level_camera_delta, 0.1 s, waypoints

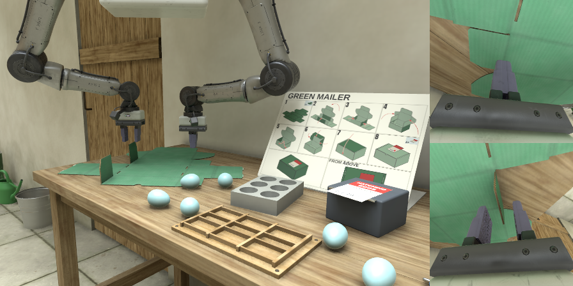R -312 200 1186, 0 100 0, -100 0 9, 36. L -79 217 1159, 0 100 0, -100 0 9, 0. Base. Camera 291, 0 18 98, 100 0 0

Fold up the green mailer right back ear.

R500523500500501500500 L500499500500500500501 B500500500
